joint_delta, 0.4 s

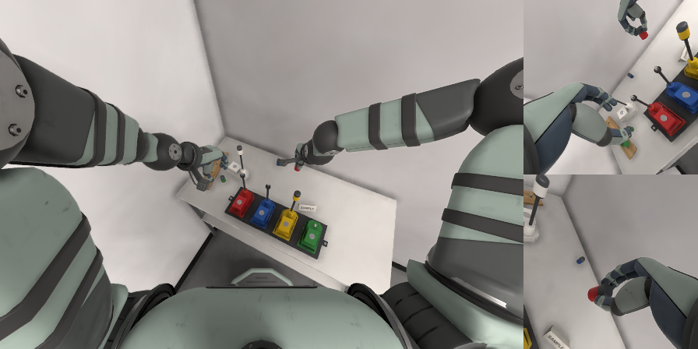R joints 133 19 40 119 46 16 3, 505 -134 1061, -1 0 -100, 100 -4 0, 16, tips 13 24 104, 20 53 105, 5 53 106, -8 36 46. L joints 165 -16 -12 136 -37 4 -23, 420 129 1131, 0 1 -100, -86 51 1, 41, tips 13 -12 104, 20 -66 105, 6 -66 105, -9 -34 55. Torso joints 835. Base. Head 0 56. Camera 127 -1 1556, 56 0 -83, 0 -100 0

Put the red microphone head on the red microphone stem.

R501502499501499501499485t501513496i499494498m500494498r500500500 L501498501500500500502501t501500500i500500500m500500500r500500500 B502535620
